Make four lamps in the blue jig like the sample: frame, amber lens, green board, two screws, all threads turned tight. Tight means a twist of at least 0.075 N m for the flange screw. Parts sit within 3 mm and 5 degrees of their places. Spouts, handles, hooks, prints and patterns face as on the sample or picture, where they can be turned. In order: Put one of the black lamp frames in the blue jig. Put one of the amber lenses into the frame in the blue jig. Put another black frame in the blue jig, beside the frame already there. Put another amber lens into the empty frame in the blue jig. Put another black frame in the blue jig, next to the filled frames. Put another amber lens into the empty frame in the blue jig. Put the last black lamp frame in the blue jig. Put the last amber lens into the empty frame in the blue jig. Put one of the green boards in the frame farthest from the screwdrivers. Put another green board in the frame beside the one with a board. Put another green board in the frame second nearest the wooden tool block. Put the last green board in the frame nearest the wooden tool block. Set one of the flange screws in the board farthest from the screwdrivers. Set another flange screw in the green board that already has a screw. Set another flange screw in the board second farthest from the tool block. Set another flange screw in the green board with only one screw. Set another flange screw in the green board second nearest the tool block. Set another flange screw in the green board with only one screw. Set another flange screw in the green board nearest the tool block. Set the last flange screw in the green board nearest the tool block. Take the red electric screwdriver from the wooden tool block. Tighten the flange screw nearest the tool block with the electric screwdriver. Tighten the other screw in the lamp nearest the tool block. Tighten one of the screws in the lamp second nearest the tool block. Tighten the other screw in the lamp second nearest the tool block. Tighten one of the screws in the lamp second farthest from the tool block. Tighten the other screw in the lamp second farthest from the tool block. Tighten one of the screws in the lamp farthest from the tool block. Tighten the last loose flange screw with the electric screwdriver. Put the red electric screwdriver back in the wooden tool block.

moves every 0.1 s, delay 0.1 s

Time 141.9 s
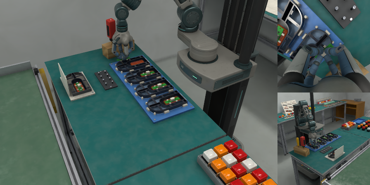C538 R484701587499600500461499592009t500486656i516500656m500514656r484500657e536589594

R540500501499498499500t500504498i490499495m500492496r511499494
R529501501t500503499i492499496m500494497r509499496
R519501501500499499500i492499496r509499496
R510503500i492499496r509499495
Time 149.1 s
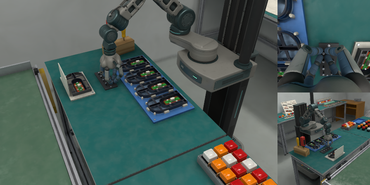C538 R467710543500600500406500533015t500483657i517500657m500517657r484500657e516598569

hold
Rt500504500i495500500m500495500r504500500
hold
Rt500504500r504500500
Ri497500499m500497499r503500499
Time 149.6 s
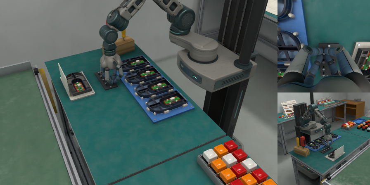C538 R467710544500600500406500533009t500486657i514500658m500514657r486500657e516598569

Ri497500498
Rt500500499
hold
Ri498500499
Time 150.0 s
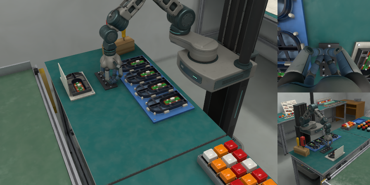C538 R467710544500600500406500533007t500487657i513500657m500513657r487500657e516598569

hold
R500499500
R500495500
R500490500
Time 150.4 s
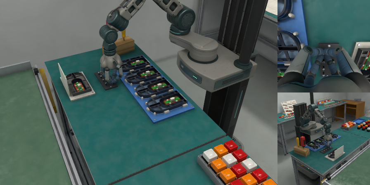C538 R467710544500600500406500533007t500486657i513500657m500513657r487500657e516598569

R501483499e509495505
R504478498
R511482494
R519491488
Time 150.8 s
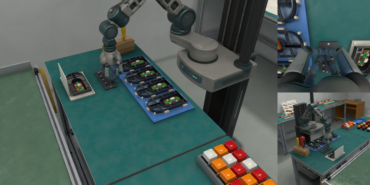C538 R468703543499600500406500533007t500486657i513500657m500513657r487500657e520596571

R530498480
R539499474
R544500471
R546500470500500499500
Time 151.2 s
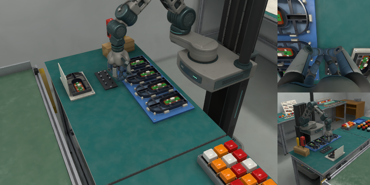C538 R480701535499600500406499533007t500486657i513500657m500513657r487500657e527592569

R547500469
R547500469
R547500469e519498490
R546500470
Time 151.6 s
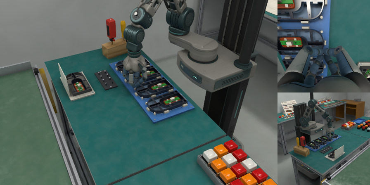C538 R500701522500600500406500533007t500486657i513500657m500513657r487500657e534588563

R547500471
R546500470i499499499
R544500471
R539500474r502499499
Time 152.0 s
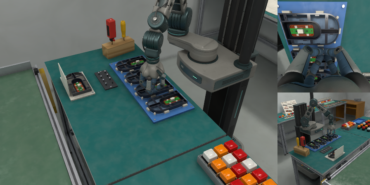C538 R519701509500600500406500533007t500486657i513500657m500513657r487500657e541588558

R530500480r502499499
R520501487r502499499
R510503494i498499500r502499499
R503505498i498499500r502499499
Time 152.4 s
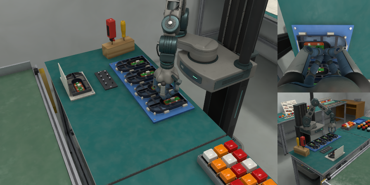C538 R533701500500600500406500533007t500486657i513500657m500513657r487500657e545588552

R501503499r502499499
Ri498499499r502499499
Ri498499499r502499499
R499500500i498499499r502499499
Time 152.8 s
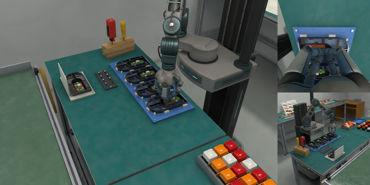C538 R534703499500600500406500533007t500486657i513500658m500513657r487500657e545589551

Ri498499499r502499499
Ri498499499r502499499
Ri498499499r502499499
Ri498499499r502499499
Ri498499499r502499499
Ri498499499r502499499
Ri498499499r502499499
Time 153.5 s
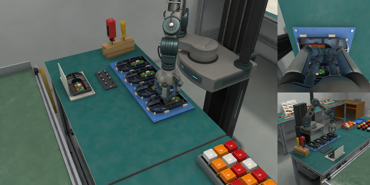C538 R534703499500600500406500533007t500486657i513500657m500513657r487500657e545589551

R500502501i498499499r502499499
R500504501i498499499r502499499
R500509501i498499499r502499499
R500512501i498499499r502499499
R500510500i498499499r502499499
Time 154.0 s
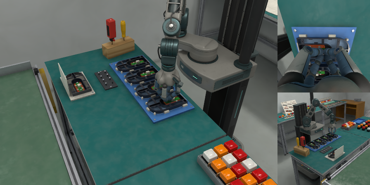C538 R534705499500600500406500533007t500486657i513500657m500513657r487500657e544589550

R500506500i498499499r502499499
Ri498499499r502499499
Ri498499499r502499499
Ri498499499r502499499
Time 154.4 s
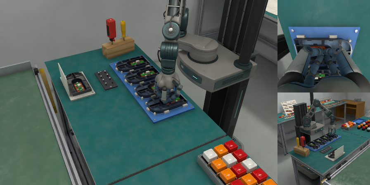C538 R534708499500600500406500533007t500486657i513500657m500513657r487500657e544590548

Ri498499499r502499499
Ri499499499r501499499
Rm500499500
Rt500499500i501500500m500501500r499500500
Ri501500500r499500500
Rt500499500m500501500
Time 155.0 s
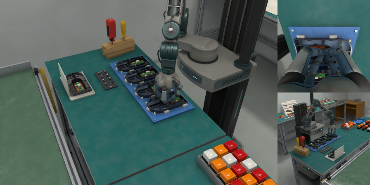C538 R534708499500600500406500533008t500486657i513500657m500513658r487500657e544590548

Rt500501500
Rt500500501i502500500m500502500r499500500
Rr498500500
Rt500499500m500502500
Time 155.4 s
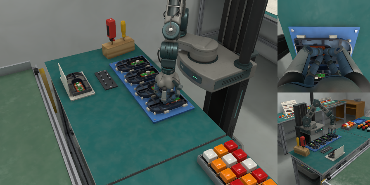C538 R534708499500600500406500533010t500486657i515500657m500515657r485500657e544590548

Rt500499500
hold
R500499500
R500495500t500499500
R500491500t500498500i501500500m500501500r499500500
R497489502
